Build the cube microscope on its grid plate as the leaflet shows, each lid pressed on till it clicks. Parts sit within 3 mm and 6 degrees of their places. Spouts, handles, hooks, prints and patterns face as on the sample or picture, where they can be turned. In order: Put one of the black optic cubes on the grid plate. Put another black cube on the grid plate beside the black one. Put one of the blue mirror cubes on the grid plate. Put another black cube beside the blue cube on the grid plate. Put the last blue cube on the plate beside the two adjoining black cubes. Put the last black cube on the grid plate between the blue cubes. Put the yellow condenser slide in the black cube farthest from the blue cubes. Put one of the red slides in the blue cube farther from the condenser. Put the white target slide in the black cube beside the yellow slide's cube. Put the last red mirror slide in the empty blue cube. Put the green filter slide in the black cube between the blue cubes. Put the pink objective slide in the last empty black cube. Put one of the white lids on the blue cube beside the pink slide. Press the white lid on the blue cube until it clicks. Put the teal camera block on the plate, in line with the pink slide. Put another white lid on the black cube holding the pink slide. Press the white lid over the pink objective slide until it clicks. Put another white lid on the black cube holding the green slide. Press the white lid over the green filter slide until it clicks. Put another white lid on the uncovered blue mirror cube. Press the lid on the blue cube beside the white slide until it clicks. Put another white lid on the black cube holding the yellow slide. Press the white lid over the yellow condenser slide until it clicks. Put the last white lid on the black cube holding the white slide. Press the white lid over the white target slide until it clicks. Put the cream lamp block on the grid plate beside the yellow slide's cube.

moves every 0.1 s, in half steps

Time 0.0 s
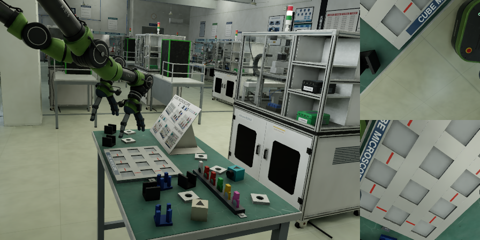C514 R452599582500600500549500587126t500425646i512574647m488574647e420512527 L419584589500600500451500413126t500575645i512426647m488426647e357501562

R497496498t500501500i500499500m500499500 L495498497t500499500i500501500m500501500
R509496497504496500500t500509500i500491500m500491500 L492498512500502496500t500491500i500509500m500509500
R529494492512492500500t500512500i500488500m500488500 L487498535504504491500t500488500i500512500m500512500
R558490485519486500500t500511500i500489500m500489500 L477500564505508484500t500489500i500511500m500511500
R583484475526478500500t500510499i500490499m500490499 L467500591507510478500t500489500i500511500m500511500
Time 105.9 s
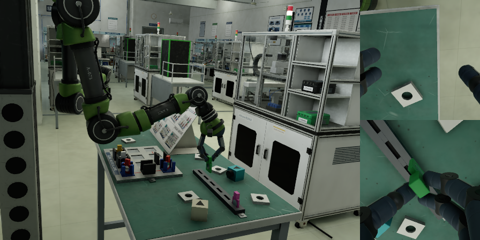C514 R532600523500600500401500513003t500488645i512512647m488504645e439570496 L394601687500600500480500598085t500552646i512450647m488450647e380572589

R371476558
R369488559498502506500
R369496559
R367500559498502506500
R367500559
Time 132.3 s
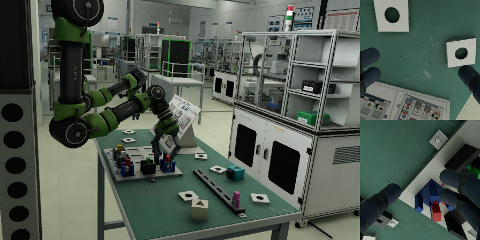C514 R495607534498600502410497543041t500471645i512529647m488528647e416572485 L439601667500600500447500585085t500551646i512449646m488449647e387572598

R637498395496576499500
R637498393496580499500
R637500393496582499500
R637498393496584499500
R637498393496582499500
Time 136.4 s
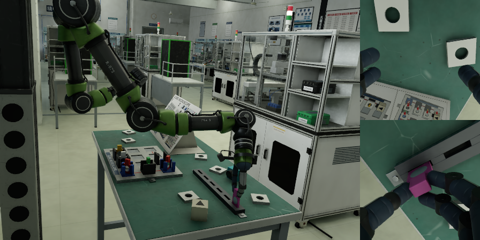C514 R558616488501600500502500600008t500485645i512516647m488505645e472558496 L439601667500600500447500585085t500551646i512449646m488449647e387572598

R480410522500484500500
R458406552502472501500
R433416581501462503500
R413438605501450503500
R402460620501444503500
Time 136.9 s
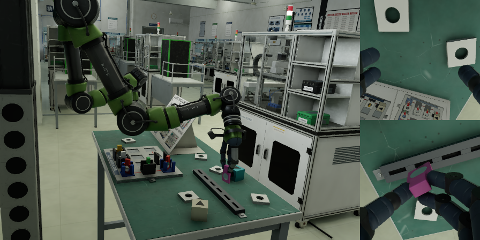C514 R547600501500600501478499598008t500485645i512516647m488505645e463562499 L439601667500600500447500585085t500551646i512449646m488449647e387572598

R397478627501436503500
R395490628503432503500
R395496628503430503500
R396498626503428503500
R395498628503426503500
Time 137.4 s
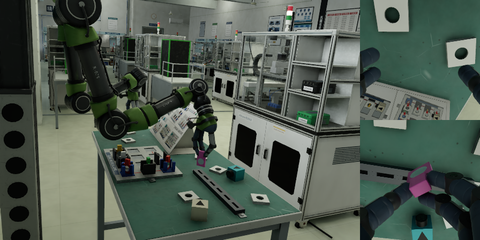C514 R526598528498600501436498577008t500485645i512516647m488505645e445568502 L439601667500600500447500585085t500551646i512449646m488449647e387572598

R397500629503426503500
R397500629503428503500
R397500629503430503500
R395500628501432503500
R397498629501436503500
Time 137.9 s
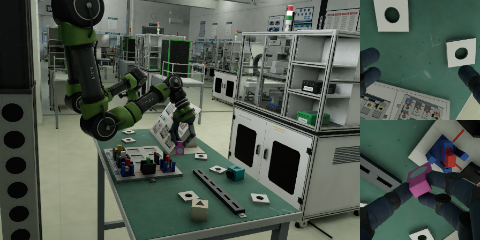C514 R506598554496600500407496536008t500485645i512516647m488505645e435570503 L439601667500600500447500585085t500551646i512449646m488449647e387572598

R399500623500444504500
R407502614500452504500
R423512596501462503500
R439524577501472503500
R459534548502482501500
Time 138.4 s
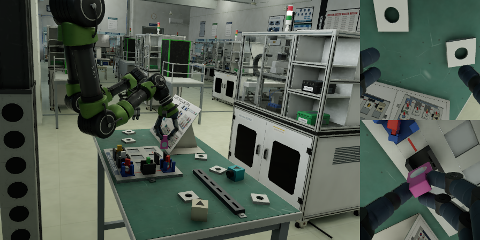C514 R489600575494600497400495508008t500485645i512516647m488505645e432570507 L439601667500600500447500585085t500551646i512449646m488449647e387572598

R477536525
R490528509502496501500
hold
hold
hold
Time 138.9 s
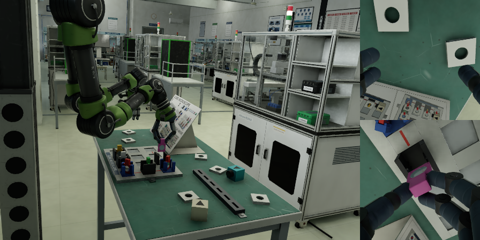C514 R488605577494600498400494505008t500485645i512516647m488505645e431570507 L439601667500600500447500585085t500551646i512449646m488449647e387572598

Rt500503500i500493498
hold
hold
hold
R500498496t500505499m500498500
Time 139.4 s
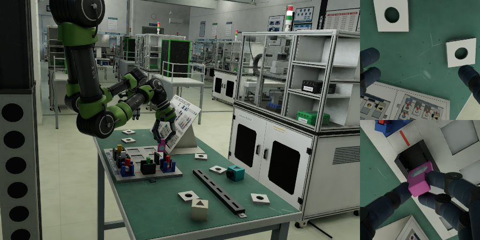C514 R488605577494600498400494505008t500484646i512515647m488505645e431570507 L439601667500600500447500585085t500551646i512449646m488449647e387572598

hold
hold
R499500497
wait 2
R496500499504500491500
R494502498504500484500
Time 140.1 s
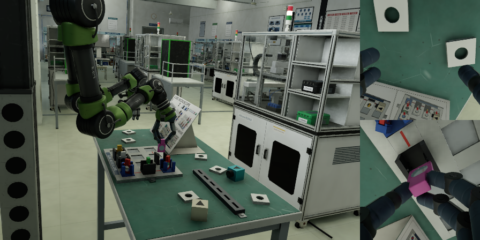C514 R488605577495600498400495505007t500485646i512515647m488503645e431570506 L439601667500600500447500585085t500551646i512449646m488449647e387572598

R494502498504500484500
R496502499
R498504499
R498508499
R499512497
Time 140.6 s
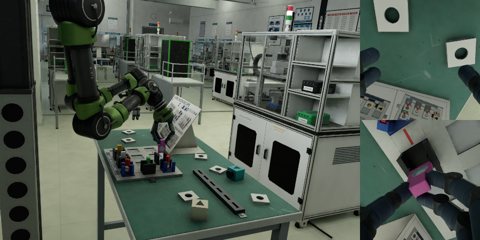C514 R487606577502600500400502505007t500485646i512515647m488503645e429571504 L439601667500600500447500585085t500551646i512449646m488449647e387572598

R499514497
R499510497
hold
hold
hold
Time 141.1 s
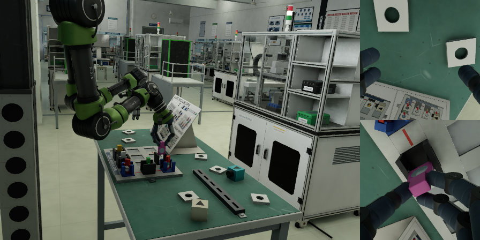C514 R487608577502600500400502505007t500485646i512515647m488503645e429571503 L439601667500600500447500585085t500551646i512449646m488449647e387572598

R499510497
R499520497
R499534497
R499540497501500498500
R499540497
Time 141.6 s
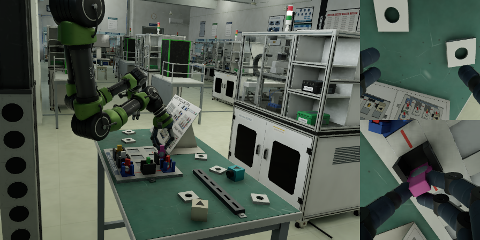C514 R487613577502600500400502505007t500485646i512515647m488503645e428571503 L439601667500600500447500585085t500551646i512449646m488449647e387572598

R498534499
hold
hold
R499502497
Rt500504498i500492497
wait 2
R499500497t500502500i500496499
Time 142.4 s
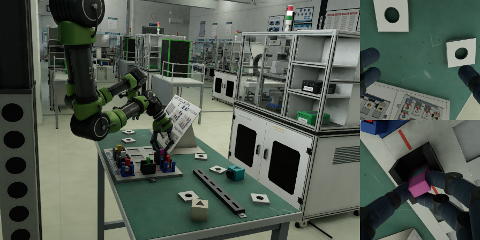C514 R487617577503600500400503505007t500485645i512515647m488503645e428571502 L439601667500600500447500585085t500551646i512449646m488449647e387572598

R499498497t500500501i500500501
Rt500499500i500502500m500502500
Rt500497500i500503500m500503500
Rt500496499i500504499m500505500
R499496497t500492500i500509500m500513501
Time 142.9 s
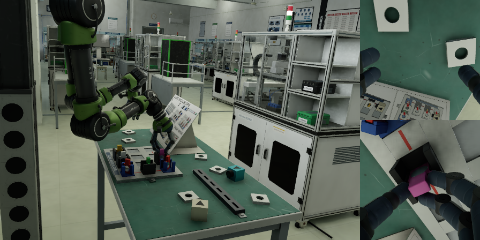C514 R487616577502600500400502505012t500482646i512517646m488505645e428571502 L439601667500600500447500585085t500551646i512449646m488449647e387572598

R499478497t500485500i500519500m500522501
R504458495t500479500i500526500m500527501
R525448480t500475500i500526500m500530501
R552450461t500479499i500520499m500527500
R580466439t500488500i500509500
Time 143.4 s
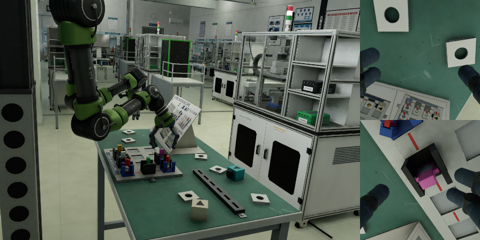C514 R491610574502600500400502505073t500454646i512547647m488541647e429571502 L439601667500600500447500585085t500551646i512449646m488449647e387572598

R599480425499500502500
R610492415
R613496412t500499500
R613498412500500500500
R613500412
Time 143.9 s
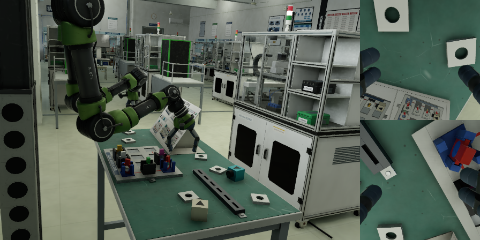C514 R512607559501600500400501505084t500449646i512550647m488550646e433571501 L439601667500600500447500585085t500551646i512449646m488449647e387572598

R615500412
R615498412500500500500
R615498412
R615498412
R613498412500502500500
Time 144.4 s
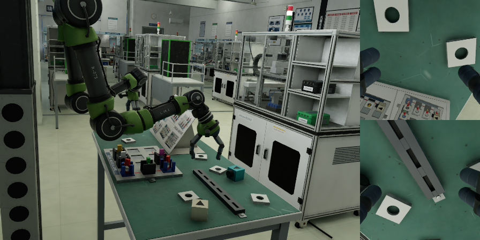C514 R536607541500600500400500505084t500448646i512550647m488550646e443569502 L439601667500600500447500585085t500551646i512449646m488449647e387572598

R613498412
R613498412
R612498413500500500500
R614502414
R614506414500500500500
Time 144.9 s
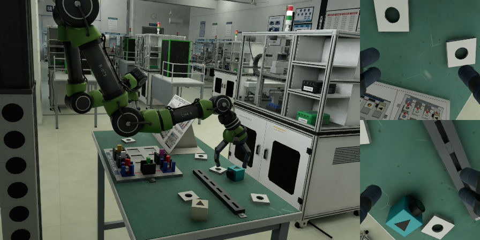C514 R559608524499600500400499505085t500448646i512550647m488550646e460564501 L439601667500600500447500585085t500551646i512449646m488449647e387572598

R611518415
R606530418
R588548430
R570562444
R545566464
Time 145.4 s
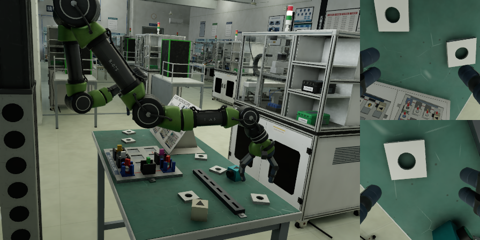C514 R580615509498600500400498505085t500448646i512550647m488550646e477554498 L439601667500600500447500585085t500551646i512449646m488449647e387572598

R523560479
R507542492500500500500
hold
hold
hold
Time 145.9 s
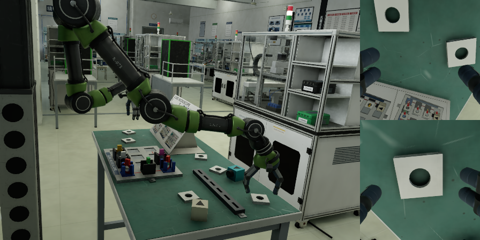C514 R583623506498600500400498505085t500448646i512550647m488550646e482550497 L439601667500600500447500585085t500551646i512449646m488449647e386572598

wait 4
R497498501
hold
hold
R497510501t500504500i500496500m500495500
R497522501
R497530501t500504500i500496500m500495500
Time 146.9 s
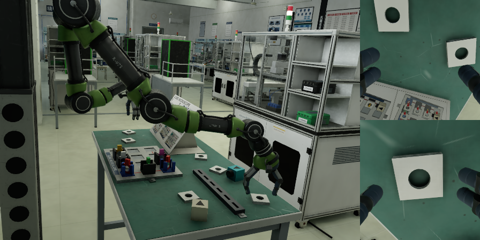C514 R583625507498600500400498505079t500451646i512548647m488547646e482550497 L439601667500600500447500585085t500551646i512449646m488449647e387572598

R497532501499500497500t500504500i500496500m500495500
R500528500t500504500i500495500m500495500
R500520500t500504500m500495500
R498512499t500504500i500495500m500495500
Rt500504500i500495500m500495500
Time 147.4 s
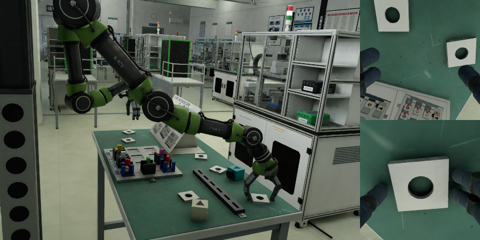C514 R583631507499600500400499505068t500456646i512542647m488540646e484549498 L439601667500600500447500585085t500551646i512449646m488449647e387572598

Rt500505500i500495500m500495500
Rt500505500i500495500m500495500
Rt500505500i500495500m500495500
R498498499t500505500i500495500m500495500
Rt500500499i500495500m500501500
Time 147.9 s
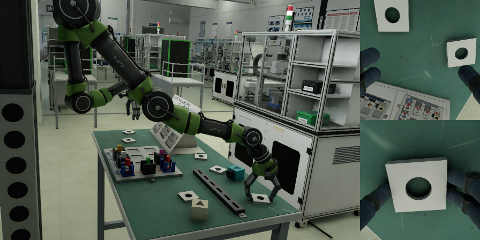C514 R583631507499600500400499505057t500461646i512536647m488535647e483549498 L439601667500600500447500585085t500551646i512449646m488449647e387572598

R498494499t500502500i500499500m500499500
R496478500t500506499i500497499m500496499
R493456501500498500500t500510499i500494499m500493499
R482428508500496500500t500511498i500492498m500492499
R467410517500494500500i500491499m500491499
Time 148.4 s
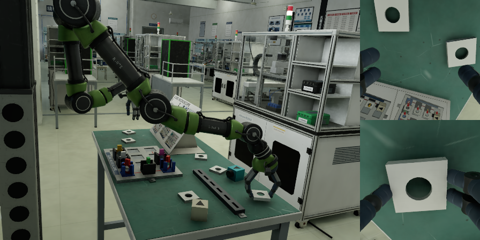C514 R582625507499600500400499505055t500462645i512535647m488535646e481551497 L439601667500600500447500585085t500551646i512449646m488449647e387572598

R442404533502490501500
R418410545502488501500
R399424554499486502500
R386440560499484502500
R379456566499484502500
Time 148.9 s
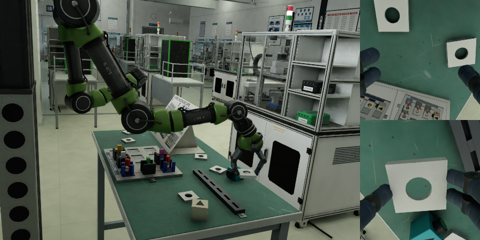C514 R567609516500600500400500497055t500462645i512535647m488534646e465561499 L439601667500600500447500585085t500551646i512449646m488449647e387572598

R374470566501482503500
R374480568502482501500
R374488568500480500500
R373494570500480500500
R371496569499482502500
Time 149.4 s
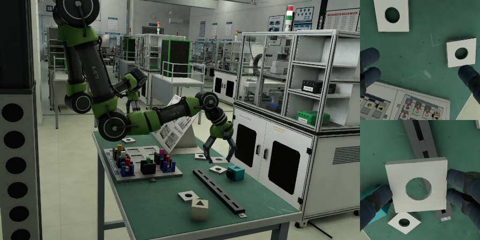C514 R542604530500600500401500484055t500462645i512535647m488534646e445569499 L439601667500600500447500585085t500551646i512449646m488449647e387572598

R371498569501482503500
R372498567501482503500
R374500568501482503500
R374500568502484501500
R376500567500486500500
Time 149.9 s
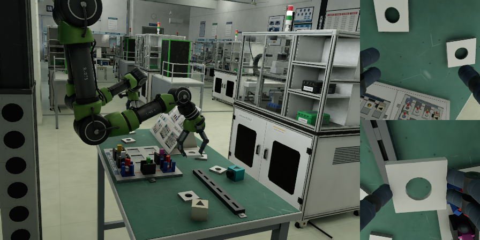C514 R516604544499600500404499471055t500462645i512535647m488534646e429572495 L439601667500600500447500585085t500551646i512449646m488449647e387572598

R380502562500488500500
R396512555499490502500
R416524544501492503500
R443534529501494503500
R469538513
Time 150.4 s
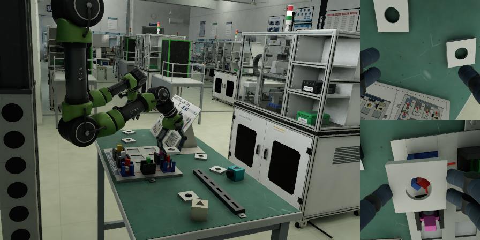C514 R497607555499600499406499465055t500462645i512535647m488534646e421572490 L439601667500600500447500585085t500551646i512449646m488449647e387572598

R487528506
hold
hold
hold
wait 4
R499500497
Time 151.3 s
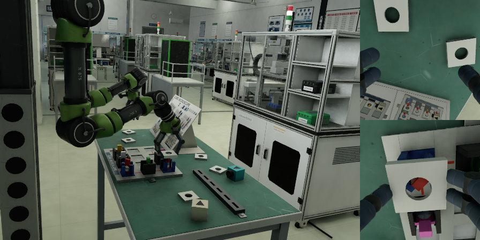C514 R495611555499600500407499464055t500462645i512535647m488534646e420572489 L439601667500600500447500585085t500551646i512449646m488449647e387572598

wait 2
R497506497500498500500
R494512498498496499500
R494520498
R496524499
R498524499
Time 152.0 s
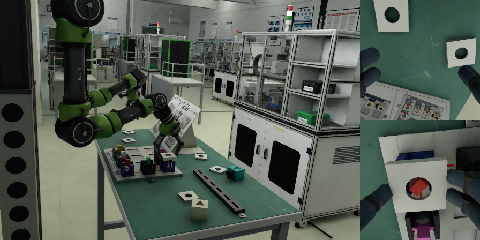C514 R495614555499600499407498463055t500462645i512535647m488534646e420572488 L439601667500600500447500585085t500551646i512449646m488449647e387572598

R498520499
R499518497
R499516497
hold
R498506499
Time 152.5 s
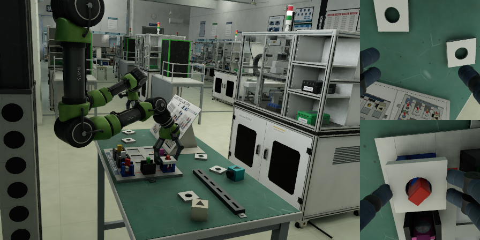C514 R495618555499600499407498463055t500462645i512535647m488534646e419572488 L439601667500600500447500585085t500551646i512449646m488449647e387572598

hold
hold
R499500497t500507499i500493499m500493499
Rt500503500i500498500m500498500
R499498497t500499500i500501500m500501500
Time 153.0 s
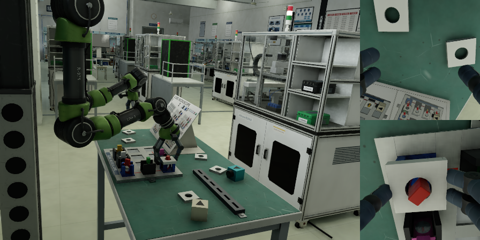C514 R495618555499600499407498463056t500462645i512535647m488534646e419572488 L439601667500600500447500585085t500551646i512449646m488449647e387572598

Rt500498500i500502500m500502500
R500496500t500497500i500503500m500503500
R501490498t500497500i500504500m500504500
R501482498502502501500t500497500
R501474498t500499500i500503500m500504500
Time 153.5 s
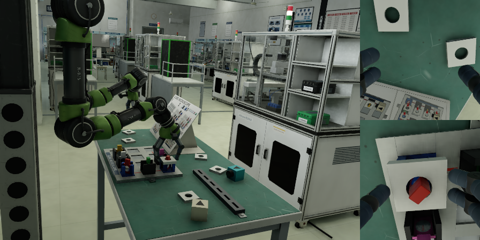C514 R495617555499600499407498463063t500458645i512539647m488538647e419572488 L439601667500600500447500585085t500551646i512449646m488449647e387572598

R501478498
hold
R499496497500502500500
hold
hold
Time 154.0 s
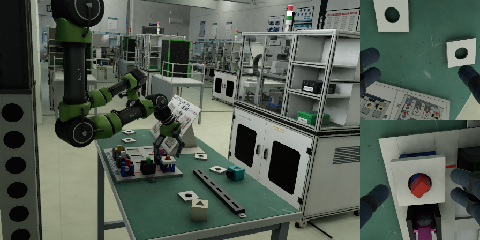C514 R495614555498600499407498464066t500458645i512540647m488541647e420572488 L439601667500600500447500585085t500551646i512449646m488449647e387572598

hold
Rt500507500i500494500m500494500
hold
Rt500507500i500494500
Rt500506500i500494500m500495500
Rt500506500i500494500m500495500
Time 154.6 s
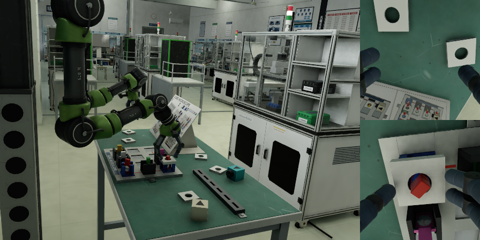C514 R495614555498600499407498464052t500465645i512534647m488535647e420572488 L439601667500600500447500585085t500551646i512449646m488449647e387572598

Rt500506500i500494500m500495500
Rt500506500i500495500m500495500
Rt500506500i500495500m500495500
Rt500505500i500495500m500495500
Ri500495500m500495500
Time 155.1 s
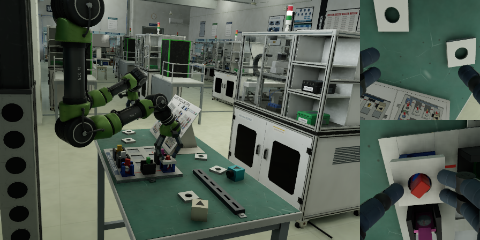C514 R495614555498600499407498464035t500474645i512526647m488528647e420572488 L439601667500600500447500585085t500551646i512449646m488449647e387572598

Rm500495500
hold
hold
hold
R500506500
R500514500
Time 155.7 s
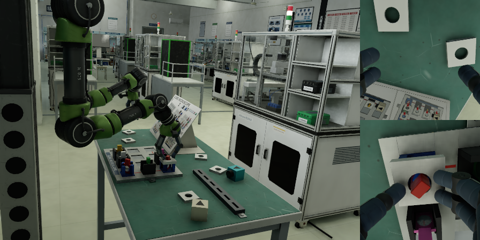C514 R495614555498600499407498464030t500476645i512523647m488523647e420572488 L439601667500600500447500585085t500551646i512449646m488449647e387572598

R500520500
R498526499t500500501
R496532499t500499501
R497536497t500499502
R497536497t500499501
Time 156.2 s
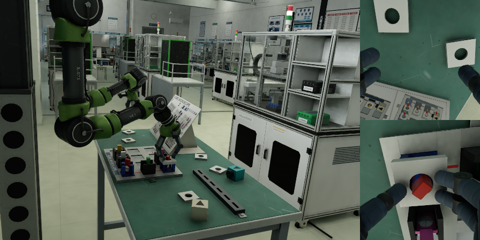C514 R495615555500600500407500464029t500477645i512524646m488523646e420572488 L438600667500600500447500585085t500551646i512449646m488449647e387572598

Ri500499500
R497522497
R497508497
R497490497
R497474497
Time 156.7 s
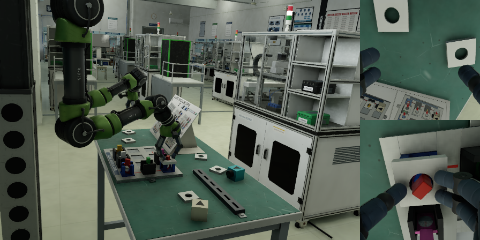C514 R495615555499600499407499464029t500477645i512523646m488523647e420572488 L439601667500600500447500585085t500551646i512449646m488449647e387572598

R497470497
hold
hold
hold
hold
hold
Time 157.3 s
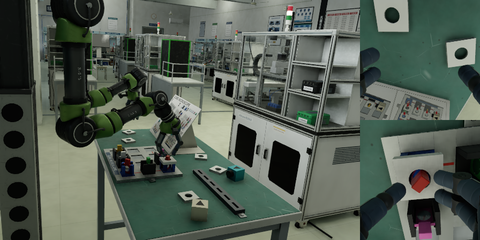C514 R495611555499600499407498464030t500476646i512523646m488523647e420572489 L439601667500600500447500585085t500551646i512449646m488449647e387572598

R513486499502506501500t500492500i500508501m500508500
R531476497503512499500t500483500i500517501m500517500
R562474495504526500500t500478500i500522500m500522500
R593482494506540500500
R622492491508558501500
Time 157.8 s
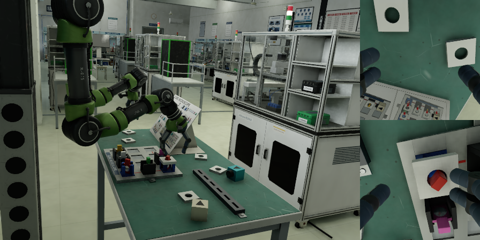C514 R503608555498600502403499476069t500456646i512542647m488542647e425572493 L439601667500600500447500585085t500551646i512449646m488449647e387572598

R642496490511572500500
R651498489513580499500
R651496489513586494500
R649496489514588493500
R646496490512588492500
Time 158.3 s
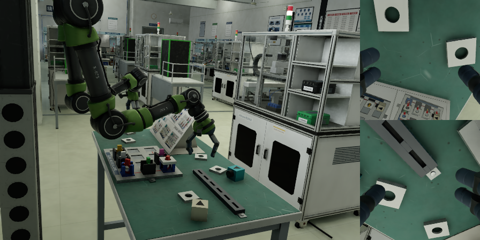C514 R533608554502599511404499530076t500453646i512546646m488546647e444568505 L439601667500600500447500585085t500551646i512449646m488449647e387572598

R648500490510586491500
R648504490508582490500
R635516491506570490500
R613530491506558491500
R577542492505540493500
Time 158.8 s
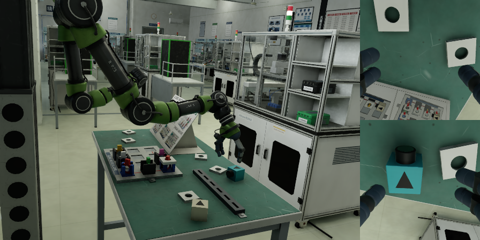C514 R562611552513598512433500574076t500453646i512546646m488546647e467557516 L439601667500600500447500585085t500551646i512449646m488449647e387572598

R545546494502526494500
R519536497501514496500
hold
hold
hold
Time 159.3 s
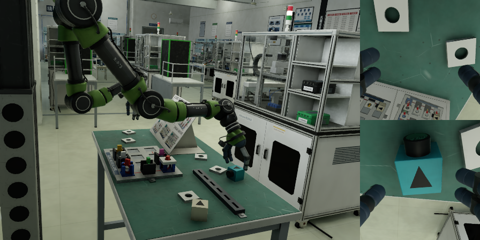C514 R568617552517598512443500582076t500453646i512546646m488546647e473552518 L439601667500600500447500585085t500551646i512449646m488449647e386572598

hold
R498512499t500503500i500496500m500496500
R498524499t500504500i500495500m500495500
R496534499i500495500m500495500
R497534497500502500500t500504500i500495500m500495500
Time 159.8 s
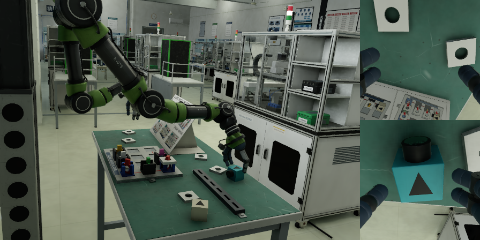C514 R568621552517598512443500582068t500456646i512541646m488541647e473552518 L439601667500600500447500585085t500551646i512449646m488449647e387572598

R497530497t500504500i500495500m500495500
R499520497t500504500i500495500m500495500
R498512499t500505500i500495500m500495500
Rt500505500i500495500m500495500
Rt500505500i500495500m500495500
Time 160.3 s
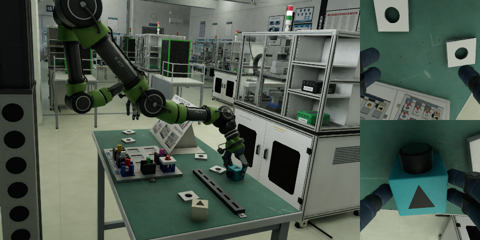C514 R568625552517598512443500582054t500463646i512534646m488534647e474551519 L439601667500600500447500585085t500551646i512449646m488449647e387572598

Rt500505500i500495500m500495500
Rt500505500i500495500m500495500
Rt500506500i500499500m500499500
Rt500507498i500496499m500495499
R499494497t500514496i500490498m500490498
R496478500500496500500t500519494i500485496m500484496
